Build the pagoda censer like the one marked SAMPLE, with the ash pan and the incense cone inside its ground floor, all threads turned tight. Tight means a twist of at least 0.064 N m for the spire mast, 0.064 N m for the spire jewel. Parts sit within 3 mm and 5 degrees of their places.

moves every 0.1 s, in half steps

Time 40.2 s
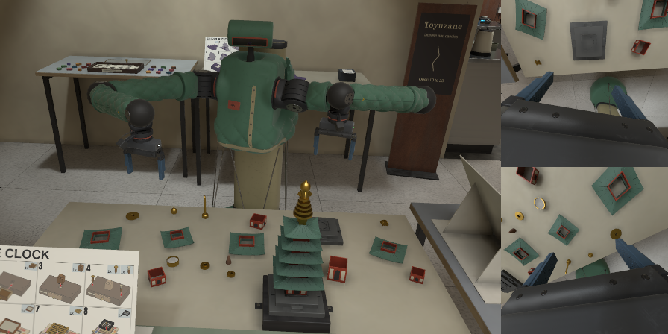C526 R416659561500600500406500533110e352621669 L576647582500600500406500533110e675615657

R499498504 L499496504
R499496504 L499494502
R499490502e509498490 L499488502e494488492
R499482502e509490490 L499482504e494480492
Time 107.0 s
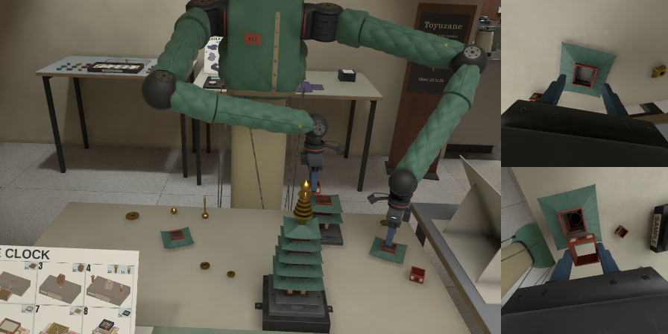C526 R561669567505600494495494400045e433584560 L625707543500600500546500589067e689567614

R573502522 L496514501
R538524512498502499500
R513534506
R501532503 L497494503
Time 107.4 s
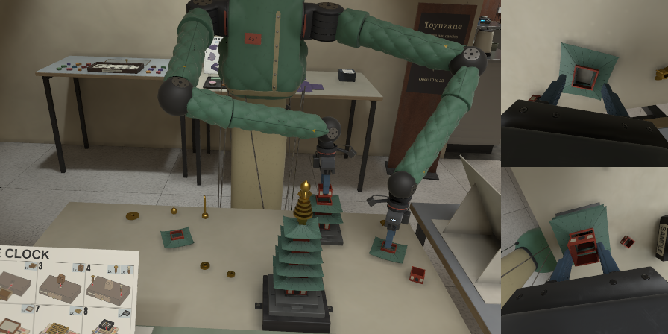C526 R570675570505600493493494400045e445588561 L625708543500600500545500589067e688568613

R497518501
hold
hold
hold
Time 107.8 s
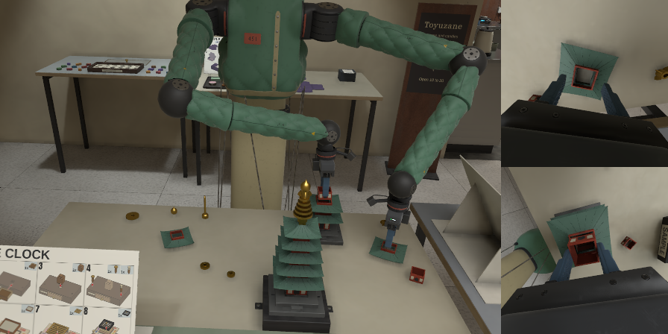C526 R570677570505600493493494400045e445590561 L625708543500600500545500589067e688568613

hold
hold
hold
hold
hold
L497496501
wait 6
R499498502 L499498502
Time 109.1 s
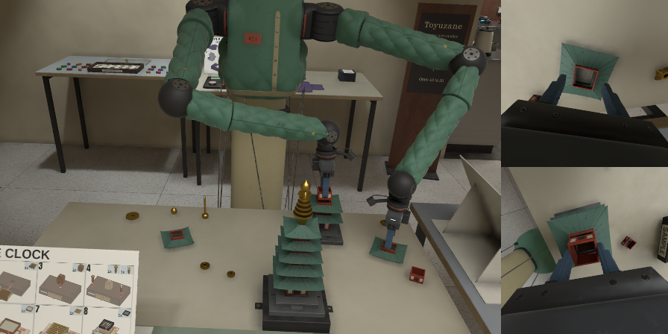C526 R570677569505600493493494400045e445590561 L625708543500600500545500589067e688568613

R499504502 L499502502
R497508501501500498500 L499506502
R497506501 L501508503
R497502503 L501508503
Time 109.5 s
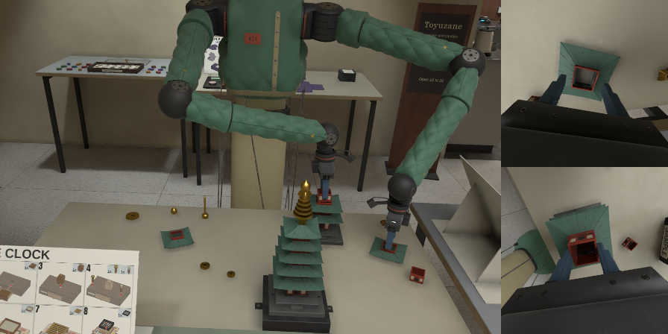C526 R570679569506600494493494400045e445591562 L625710543500600500545500589067e687569613

R496500505 L499506504
R496500505503500503500 L499506504
R499500502506500506500 L499506502
R500500500508500507500 L500508500
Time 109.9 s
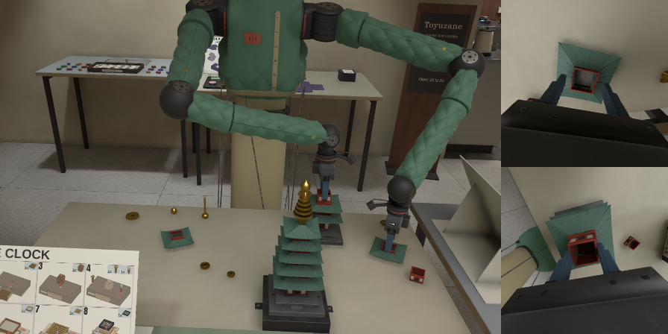C526 R569680570503600497493497400045e446592562 L625712543500600500545500589067e687570612

R500500500508500507500 L499508502
R500502500 L499506504
R499506502 L497506503
R497508501 L497506503
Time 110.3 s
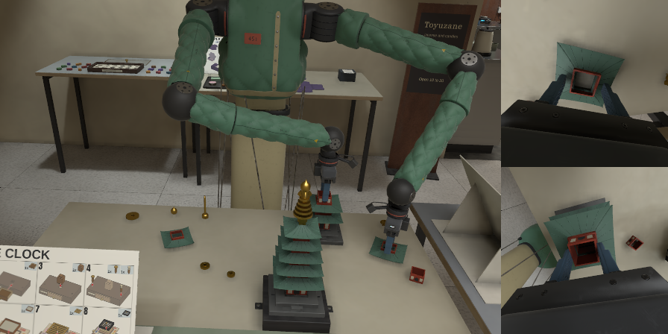C526 R570682569500600500493500400045e448592562 L625715543500600500545500589067e686571611

hold
L499498502
hold
L499498502500500500469
hold
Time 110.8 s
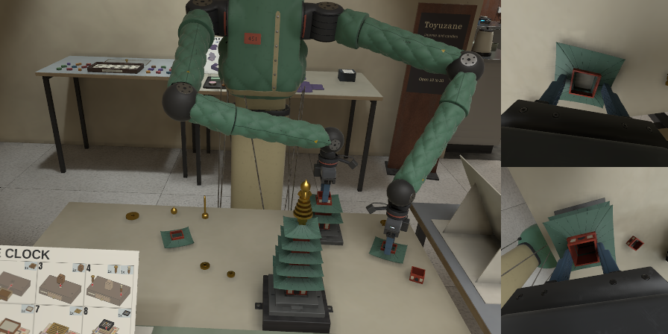C526 R570682569500600500493500400045e448593562 L625715543500600500545500589067e686572611

hold
hold
hold
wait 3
R497498501500500500512 L497472503
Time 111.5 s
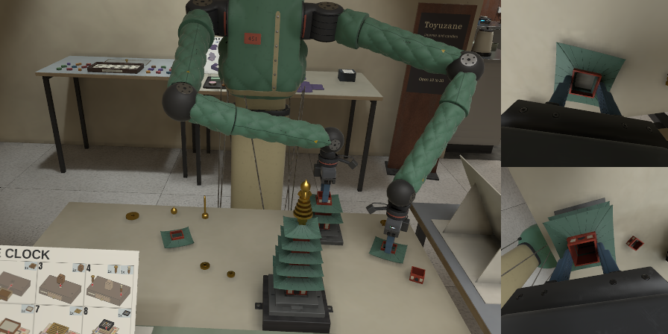C526 R570682569501600500493500400045e448593562 L625715543500600500545500589048e686572611

L497444503
L499412504500494500500e518464516
L496386505502490501500e522452522
L488384517504488501500
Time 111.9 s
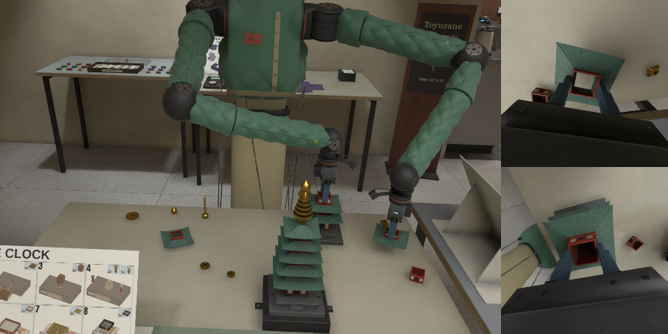C526 R570682569500600500493500400045e448593562 L625698543500600500542500591048e691563617

R499494504e511494497 L475396532504486501500
R499472502 L459414554504484501500
R497448501 L444426574504484501500
R487440502 L432442587504484501500
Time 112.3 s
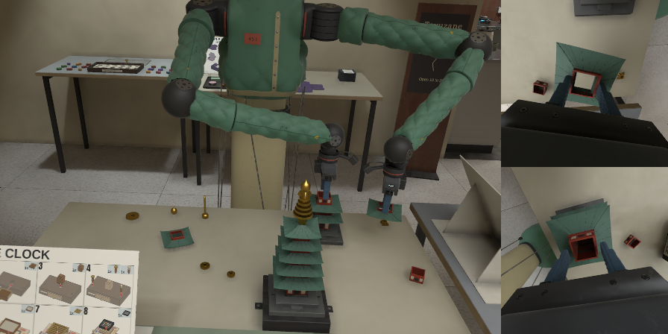C526 R570677569501600500493500400057e447589561 L617679554498600503531498595048e697557626

R473442500500498500504 L419450587504484501500
R443462494500494500500 L406452568504484501500e487498475
R412486492500492500500 L392452549504484501500e475496448
R389508491500492500500 L383456525504484501500e459506426
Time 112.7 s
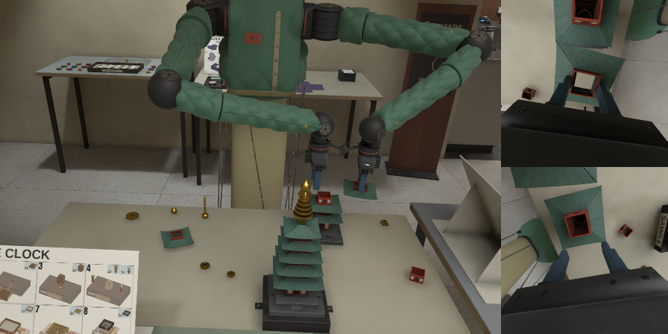C526 R558668568501600500497500400061e434583560 L597669569497600504519496598048e695556623

R377520489500490500500 L382460506503484503500e450508416
R372524488500488500500 L391468498503486503500e447510417
R377528491502488501500 L411484496501490503500e448510426
R379530492501488503500 L441510500501494503500e459518446
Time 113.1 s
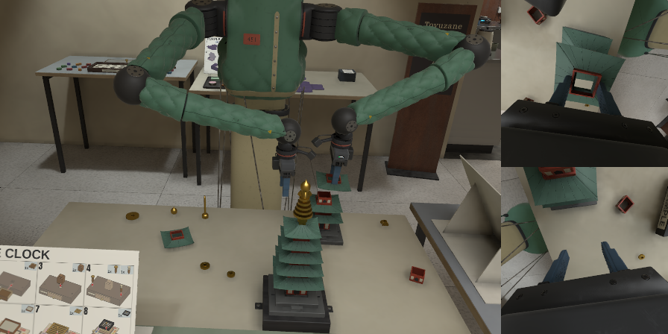C526 R530674565501600500506500400061e409581566 L574663569495600506508494599048e685558606

R377532489499488502500 L472532501e473524468
R377534489500490500500 L493536502500498500500
R377536491500490500500e409492546 L497530503
R373536488500488500500e413486547 L497514501
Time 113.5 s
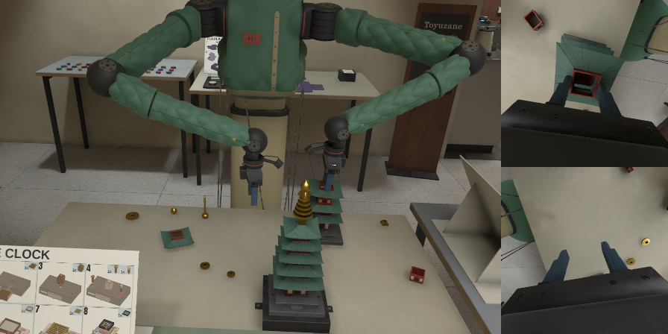C526 R503683562500600500514500401061e387579576 L570671569495600507507494600048e681563602

R376534487500488500500e419486549
R373536488499488502500e421492554 L499496502
R375536489499488502500e428492554
R375536489500490500500e434490554
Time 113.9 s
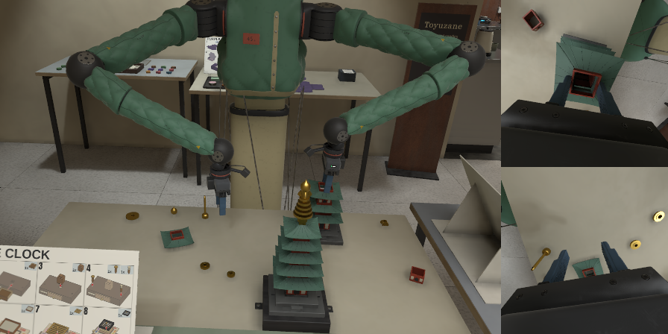C526 R475691559500600500523500403061e368576588 L570672569495600507507494600048e681563602

R373538488500490500500e438492555
R380536488500490500500e448494550
R387538491500492500500e456494545
R408534493498494499500e470500534
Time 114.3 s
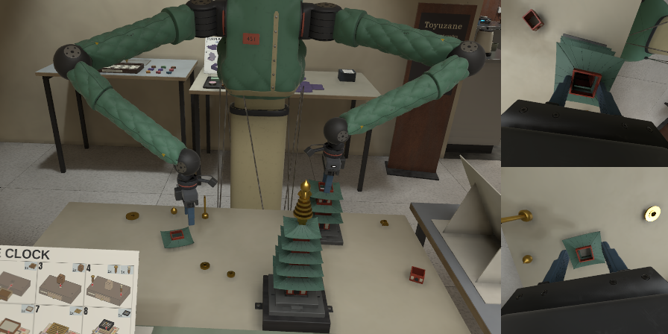C526 R449700556500600501530500405061e354573601 L570672569495600507507494600048e681563602

R434532495e485508520
R465530497
R489528501499500502500
R499516502
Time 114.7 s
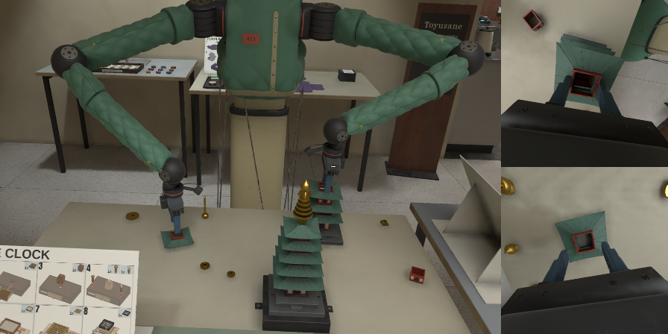C526 R440707555500600500532500405061e352575605 L570672569495600507507494600048e681563602

hold
hold
hold
hold
R501498503
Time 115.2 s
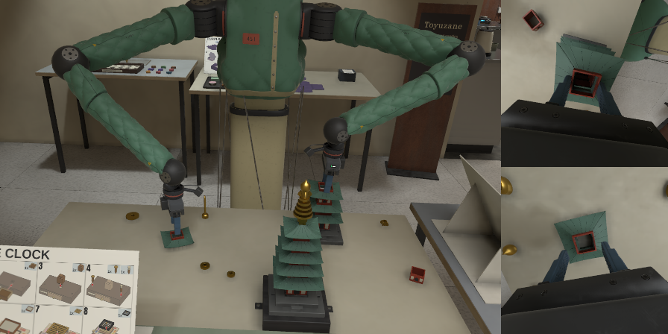C526 R440708555500600500532500405061e352575604 L570672569495600507507494600048e681563602

hold
hold
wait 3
L501496503
hold
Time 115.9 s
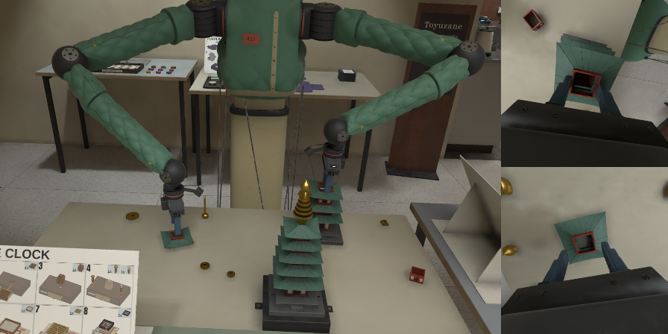C526 R440708555500600500532500405061e352576604 L570672569495600507507494600048e681563602

hold
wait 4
L501500503
L501504503
L499506502499500502500
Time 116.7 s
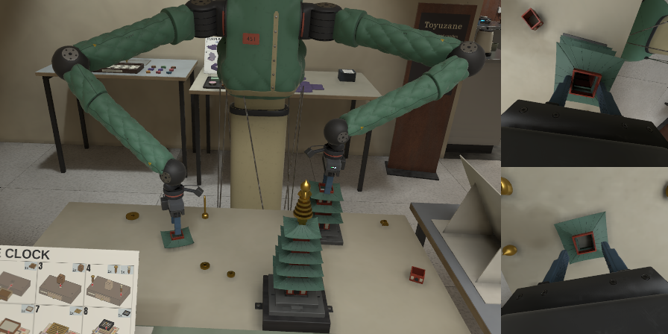C526 R440708555500600500532500405061e352576604 L570673569495600507507494600048e681563602

L499506502
L499504502
L499500504
L496498505499500497500
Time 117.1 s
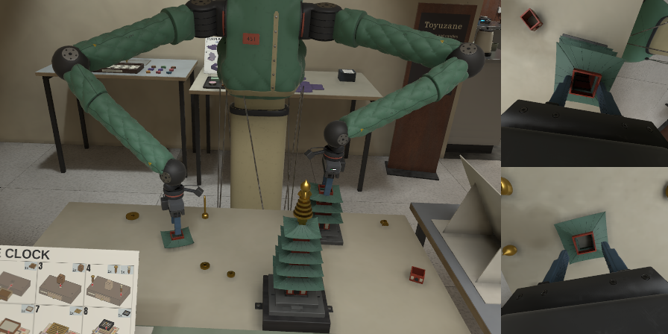C526 R440708555500600500532500405061e352576604 L570675569495600506507494600048e681564602

L497500503495500496500
L499500504494500494500
L501500503492500493500
L499500502494500494500
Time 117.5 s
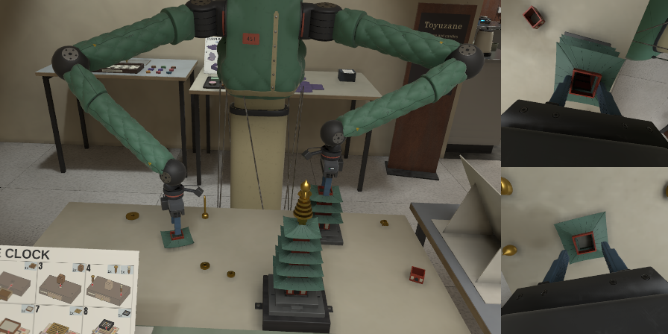C526 R440708555500600500532500405061e352576604 L570675569498600502507498600048e680565601

L499500502497500497500
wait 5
L499500502500500500511
hold
hold
hold
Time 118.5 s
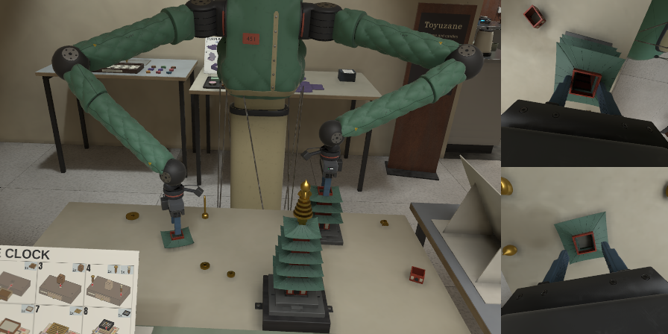C526 R440708555500600500532500405061e352576604 L570676569500600500507500600048e679565601

hold
hold
hold
hold
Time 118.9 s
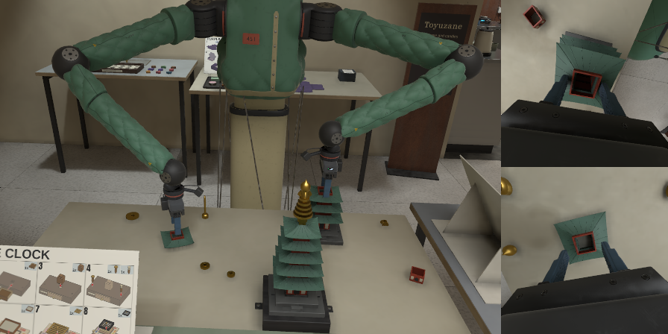C526 R440708555500600500532500405061e352576604 L570676569500600500507500600059e679566600

L501490504
L501468504
L502448501e504472499
L506436494500502500500
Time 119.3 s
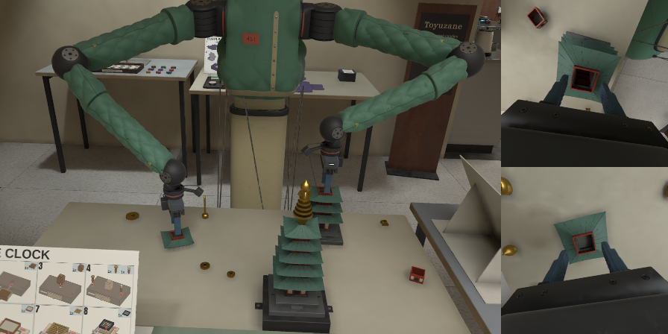C526 R440708555500600500532500405061e352575604 L570670569500600500507500600059e680562602

L518444485500504500500
L538468468500506500500
L559496450500510500500
L579520433500512500500e515492520
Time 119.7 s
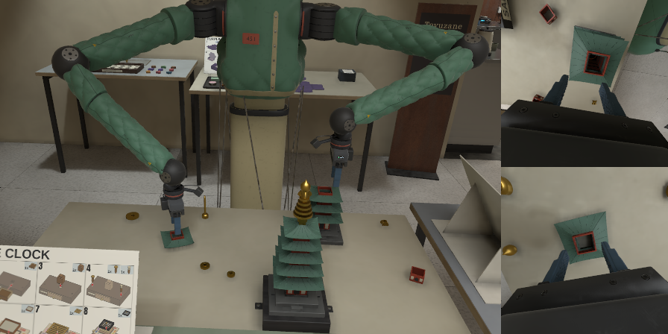C526 R440708555500600500532500405061e352575604 L578663562500600500512500599059e685557607

L585534427500512500500e507498511
L591542422498514499500e503502505
L586544425498514499500
L588546424498514499500
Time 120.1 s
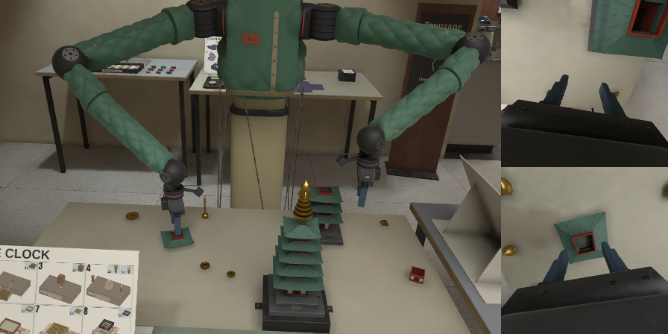C526 R440708555500600500532500405061e352576604 L598673544499600501522500598059e688557611

L585548427498514499500
L586550425498514499500
L584550424498514499500e476518469
L581550427498514499500
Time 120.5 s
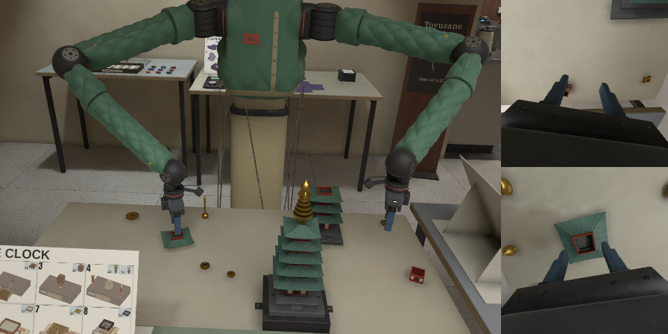C526 R440708555500600500532500405061e352575604 L617684528499600500532500595059e686560609

L581550427499514497500
L580556429499512497500
L569556438498510499500
L547558461498508499500e464540463
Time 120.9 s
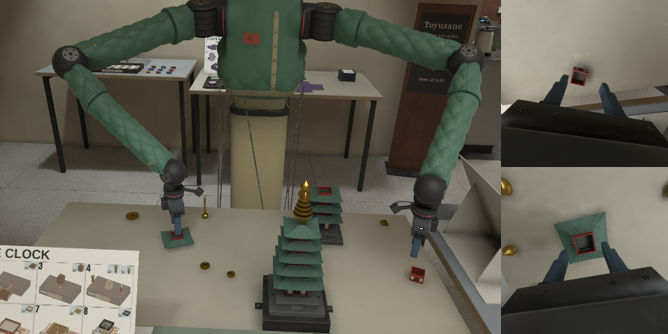C526 R440708555500600500532500405061e352575604 L634697512500600501541499591059e681567604

L524556478e463538465
L507542492e469534473
L500528500
hold
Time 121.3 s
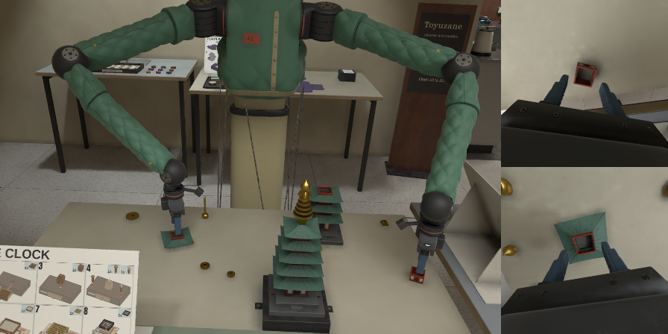C526 R440708555500600500532500405061e352575604 L638708509500600500543500590059e677572600

L497500501
hold
hold
hold
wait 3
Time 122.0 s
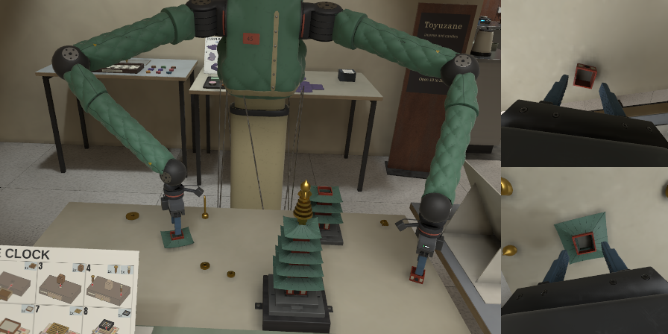C526 R440708555500600500532500405061e352575604 L638708509500600500543500590059e677573600

hold
L497494503
hold
hold
R497514501 L497512501
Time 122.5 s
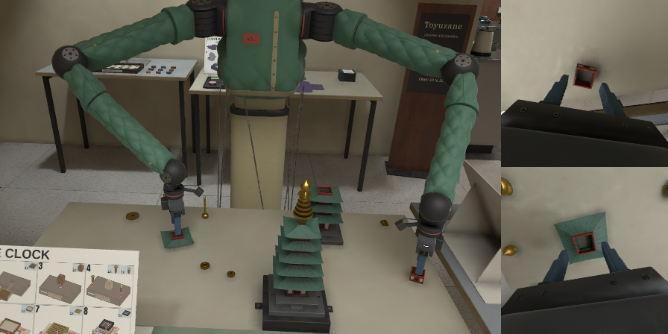C526 R440708555500600500532500405061e352575604 L638708509500600500543500590059e677572600

R500528500 L497526501
R500532500 L497528503
R499526502 L499524504
R497514503 L499514502
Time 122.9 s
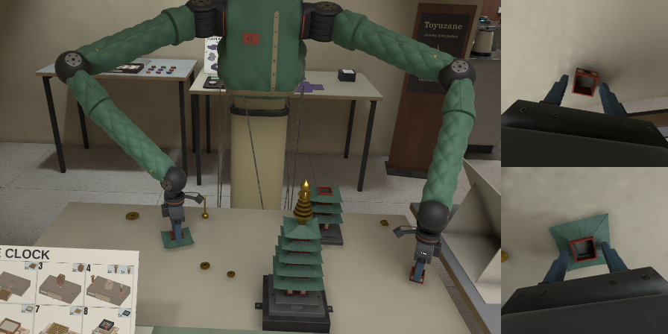C526 R440715555500600500532500405061e354579603 L637715509500600500543500590059e675576599

R499504504500500500470 L499504504500500500471
hold
hold
L497496501
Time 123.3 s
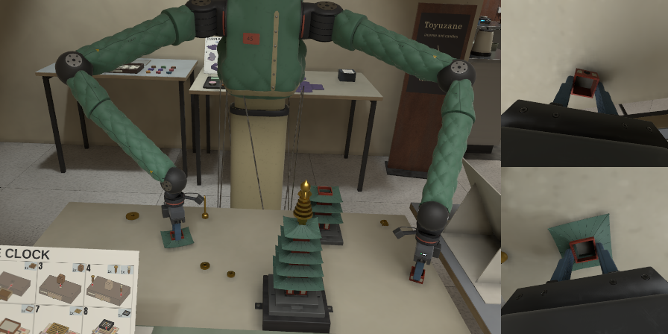C526 R440715555500600500532500405043e354580603 L637716509500600500543500590040e674577598

hold
hold
L499492502
L499472502
L497448503e503478497
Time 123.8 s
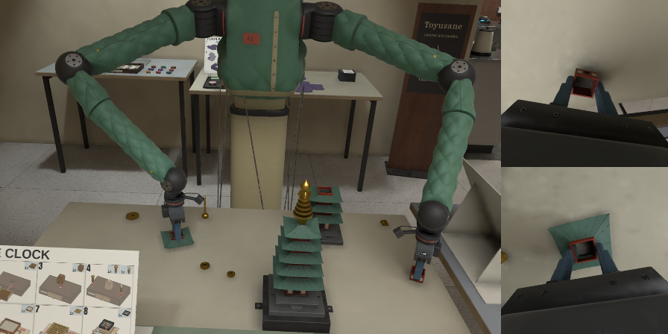C526 R440715555500600500532500405043e354580603 L637713509500600500543500590040e675576599

L491426510498498499500e512464502
L481414519498494499500e520462511
L461414536498492499500e520464515
L443420551500490500500e517466514
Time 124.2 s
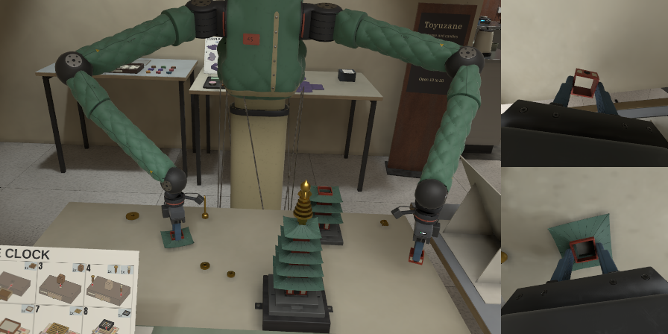C526 R440715555500600500532500405043e354580603 L633697513500600498539501592040e682566604

L431422562498488499500
L422426571499488497500
L419432573499488497500
L417432574498488499500
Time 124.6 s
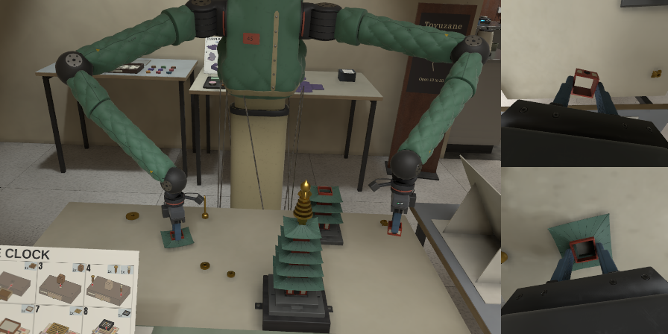C526 R440715555500600500532500405043e354580603 L619683525502600497532503595040e687559610

L417436574498488499500e501482498
L414436575498486499500
L414438577499486497500
L416440578499488497500
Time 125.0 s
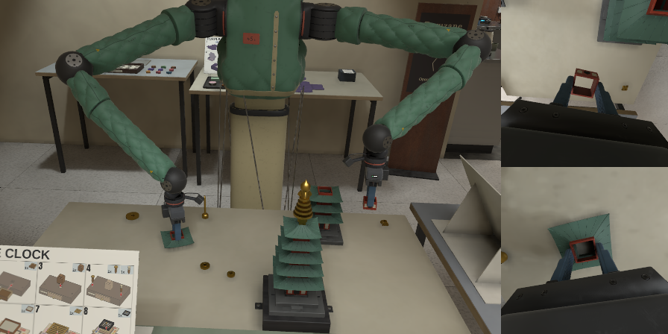C526 R440715555500600500532500405043e355580603 L599668543503600494521505598040e689555612

L414442577499488497500e483494474
L413444579498488499500e479492468
L416452576498488499500e474496462
L419462573499488497500e466500451
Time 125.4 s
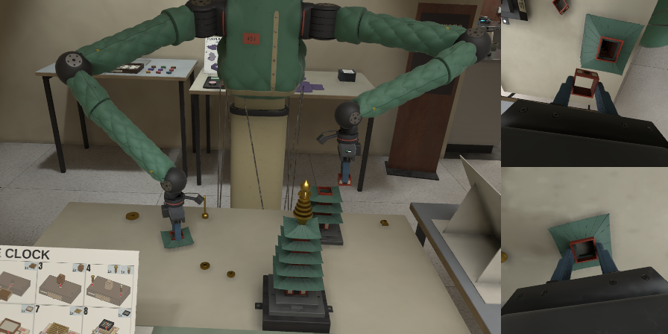C526 R440715555500600500532500405043e355580603 L580656560505600493512507599040e686553608

L437488557501492498500
L455512540500496500500
L479538520500498500500
L492556512500498500500
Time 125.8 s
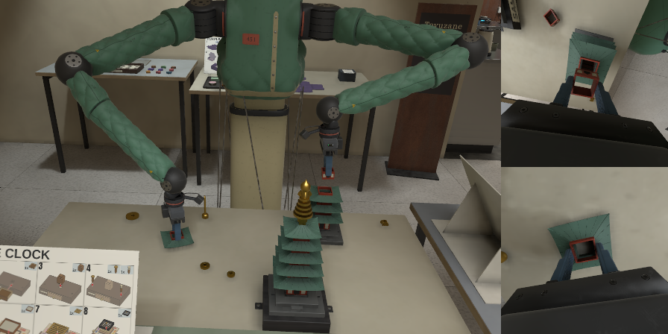C526 R440715555500600500532500405043e354580603 L570658569507600493508507599040e680557600

L499550504
L501534503
L501516503
hold
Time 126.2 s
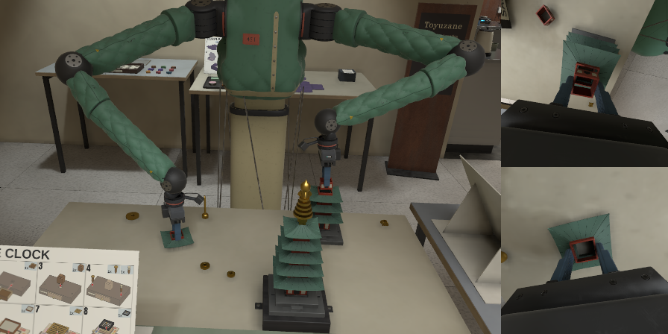C526 R440715555500600500532500405043e354580603 L570667569507600493507507600040e679562599

L499496502
hold
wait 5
R500500500 L501498503
hold
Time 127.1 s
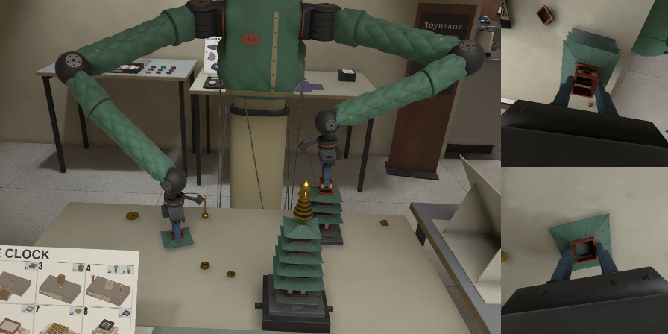C526 R440715555500600500532500405043e354580603 L570667569507600493507507600040e679562599

hold
hold
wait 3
L499500502
R501500503 L497504503
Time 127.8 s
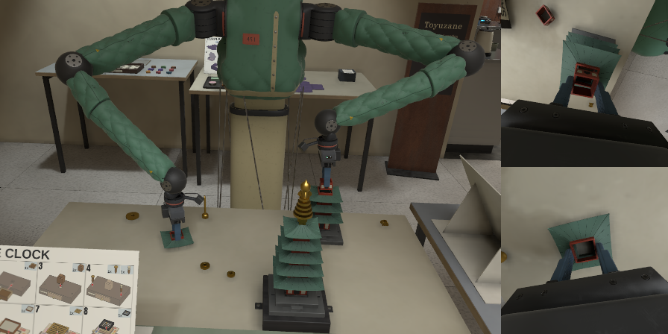C526 R440715555500600500532500405043e354580603 L570668569506600493507507600040e679562599

L497506503
L499506502
L499504502
L499502504
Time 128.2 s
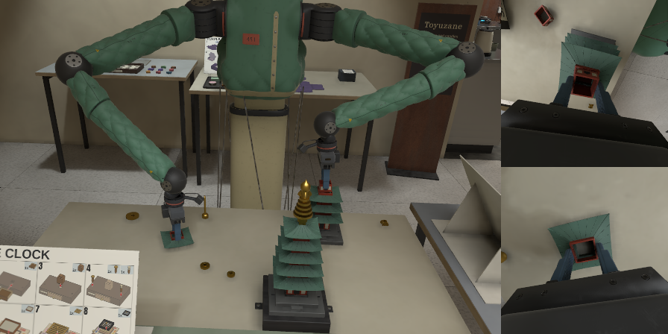C526 R440715555500600500532500405043e354580603 L569669569506600493507507600040e678563599

L499500504501500503500e494498494
L499500502504500506500e495496496
L502500501506500506500
L504502501510500508500
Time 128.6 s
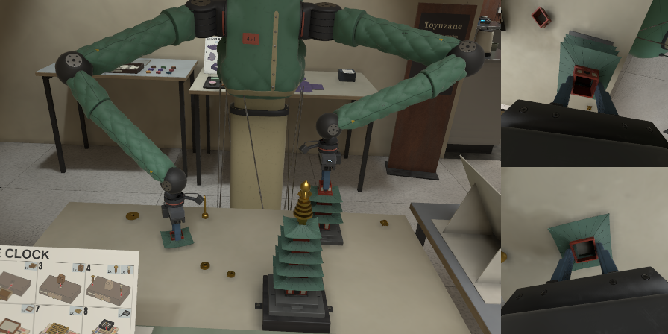C526 R440715555500600500532500405043e355580603 L569670569503600497507503600040e679562600

L502502501508500507500
L500504500504500506500
L499508502
L499508502
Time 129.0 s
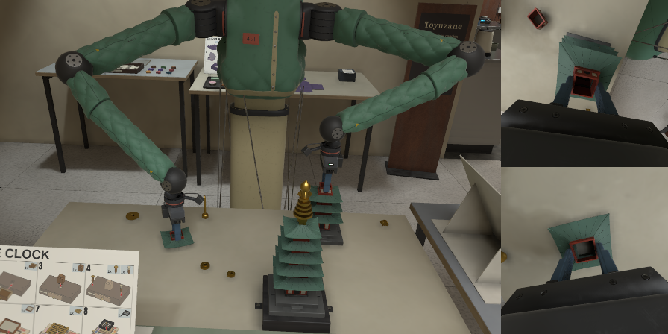C526 R440715555500600500532500405043e355580603 L570672569499600500507500600040e680563601

hold
hold
hold
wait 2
R505484504 L499498502500500500512
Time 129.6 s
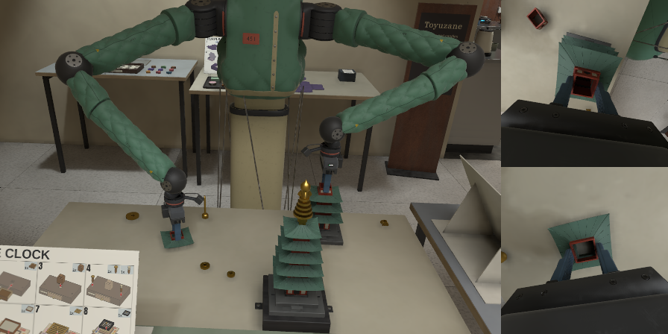C526 R440715555500600500532500405043e355580603 L570673569499600500507500600040e680563601

R513468504
R541452505500502500500e516486478
R572444507e531490462
R596440510499506502500e543494451
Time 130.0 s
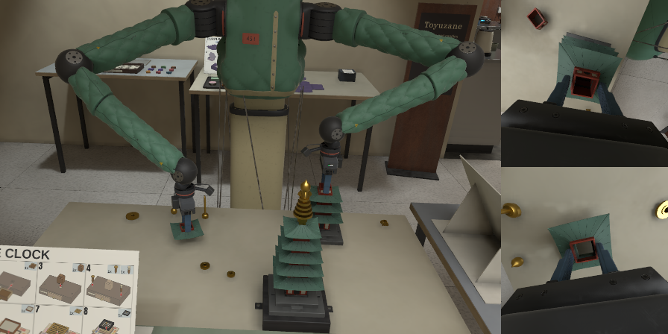C526 R451705556500600500530500405043e357577600 L569673569499600500507500600052e680563601

R608438512501510503500e553500446 L501494503
R614434512501510503500e564502441 L501474503
R611438515501510503500e565500441 L501454498
R611438515502510501500e572502441 L497450478
